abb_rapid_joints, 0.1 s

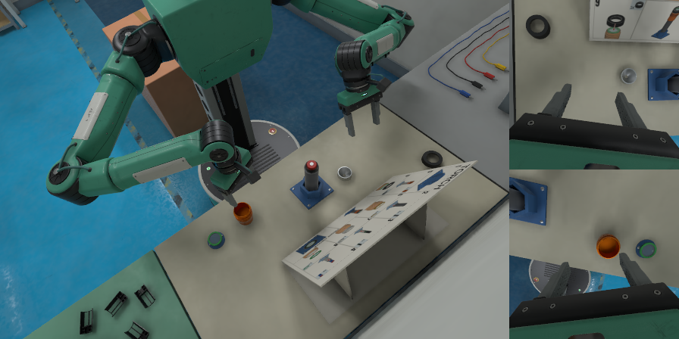R joints 76 49 -74 118 -99 95 41, 517 -201 129, 8 5 -100, 44 -90 -1, 81. L joints 51 44 -50 126 -129 101 56, 543 198 120, 42 -5 -91, -11 -99 0, 73. Torso joints 582. Base. Camera 946 -290 868, -52 17 -84, 51 84 -15
T_ROB_R: MoveAbsJ [75.9,49.2,-73.5,118.5,-98.7,95.1,41.2], vmax, fine, tool0;
T_ROB_R: g_MoveTo 81.0;
T_ROB_L: MoveAbsJ [51.4,44.3,-49.7,126.2,-128.8,100.7,55.7], vmax, fine, tool0;
T_ROB_L: g_MoveTo 72.9;
Set_torso [582.0];
Set_base [0.0,0.0,0.0];

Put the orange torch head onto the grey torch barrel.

T_ROB_R: MoveAbsJ [74.6,53.0,-75.7,118.2,-98.0,94.6,37.7], vmax, fine, tool0;
T_ROB_L: MoveAbsJ [51.5,44.3,-49.7,126.1,-128.8,100.7,55.7], vmax, fine, tool0;
